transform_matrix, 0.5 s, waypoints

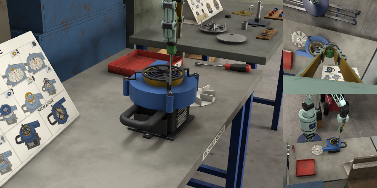R 710 67 323, 0 0 -100, 41 91 0, 30. Base. Camera 817 1107 603, -3 -92 -40, -100 3 0
matrix: -0.912 0.409 0.000 0.710 0.409 0.912 0.002 0.067 0.001 0.002 -1.000 0.323; gripper: 0.030
base: 0.000 0.000 0.000

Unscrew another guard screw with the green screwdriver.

matrix: -0.317 0.949 0.003 0.709 0.949 0.317 0.001 0.068 0.000 0.003 -1.000 0.324; gripper: 0.000
